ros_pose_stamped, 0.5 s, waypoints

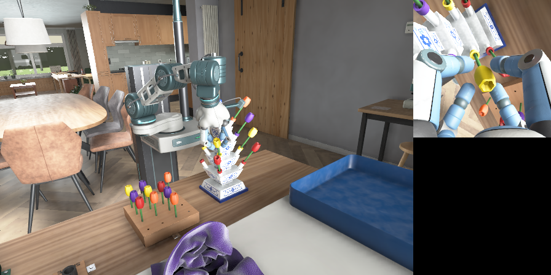R 534 -54 1006, -24 30 -92, 20 -92 -35, 37, tips 0 -28 157, 28 0 157, 0 28 157, -28 0 157. Base. Camera 1204 -551 1306, -78 53 -32, 57 82 -5
pose: {position: {x: 0.5341, y: -0.0536, z: 1.0063}, orientation: {x: -0.973, y: -0.118, z: 0.103, w: 0.167}}
gripper: {position: 0.0369}
thumb: {thumb_x: 0.0000, thumb_y: -0.0280, thumb_z: 0.1571}
index: {index_x: 0.0280, index_y: 0.0000, index_z: 0.1572}
middle: {middle_x: 0.0000, middle_y: 0.0280, middle_z: 0.1570}
ring: {ring_x: -0.0281, ring_y: 0.0000, ring_z: 0.1574}
base: {forward: 0.0000, left: 0.0000, turn_left: 0.000}

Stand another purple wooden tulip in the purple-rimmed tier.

pose: {position: {x: 0.5454, y: -0.0964, z: 1.0458}, orientation: {x: -0.980, y: -0.170, z: 0.088, w: 0.055}}
gripper: {position: 0.0375}
thumb: {thumb_x: 0.0000, thumb_y: -0.0279, thumb_z: 0.1572}
index: {index_x: 0.0279, index_y: 0.0000, index_z: 0.1566}
middle: {middle_x: 0.0000, middle_y: 0.0278, middle_z: 0.1568}
ring: {ring_x: -0.0285, ring_y: 0.0000, ring_z: 0.1567}
